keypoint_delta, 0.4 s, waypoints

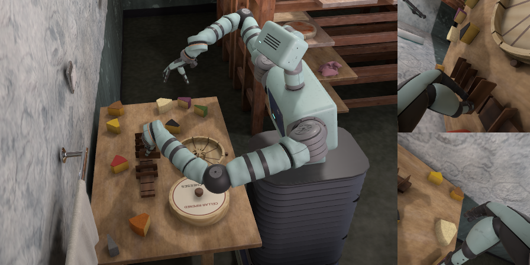R -115 902 1493, 0 100 0, -98 0 21, 81, tips 13 -10 103, 18 89 104, 3 90 105. L -220 1018 1159, -31 95 -3, 11 0 -99, 0, tips 13 -32 104, 15 -43 105, 5 -37 60. Base. Camera 1098, -1 62 78, 100 2 0

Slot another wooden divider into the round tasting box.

R501499500 L605478515497501512503500521t501493498i501506498m500500497 B500500500
